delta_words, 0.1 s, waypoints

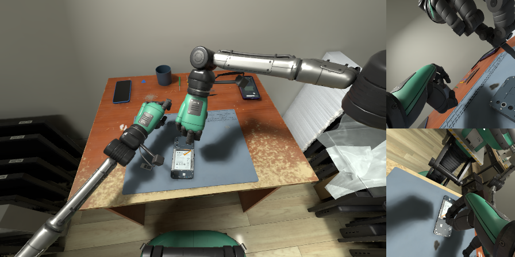R 6 413 283, -8 99 9, -21 7 -97, 0, tips 13 38 124, 21 48 122, 4 54 123, -9 33 67, -19 34 62. L -94 434 401, 26 63 73, -38 76 -52, 10, tips 17 -29 107, 18 -65 108, 6 -43 74, -10 -40 66, -21 -40 60. Base. Head 0 44. Camera 1258, 0 80 60, 100 0 0

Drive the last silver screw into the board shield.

R up 2 open 1t498508497i500499500m501494497r500500500l501500500 L right 0 close 1t500500500i500501500m500500500r500500499l499500499 B501500500 E500500
